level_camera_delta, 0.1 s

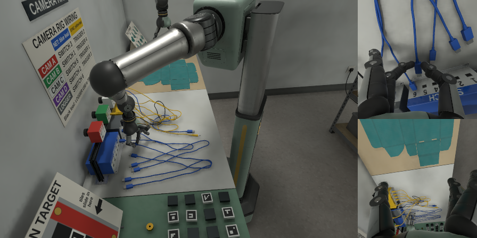R -113 454 1408, 0 100 -1, 100 0 -3, 126, tips 0 -76 145, 23 102 129, 0 74 147, -23 102 129. L -255 738 757, 0 100 0, -39 0 -92, 11, tips 0 16 144, 23 -84 143, 0 -13 146, -23 -85 141. Base. Camera 791, -3 62 78, 100 5 0

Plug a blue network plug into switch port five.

R500500500t500500500i500500500m500500500r500500500 L484488507500483500489t500487495i500496497m500521491r500506503 B500500500
